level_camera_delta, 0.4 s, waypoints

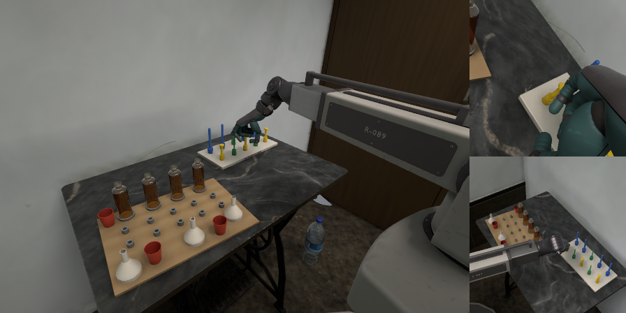R 46 380 801, 2 100 -9, -93 5 36, 11, tips 17 27 104, 17 68 105, 6 36 87, -9 31 78, -18 32 70. Base. Camera 499, 1 48 88, 100 -1 0

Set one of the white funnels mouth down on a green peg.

R473516363496447501499t500500500i500500500m500500500r500500500l500501500 B500500500
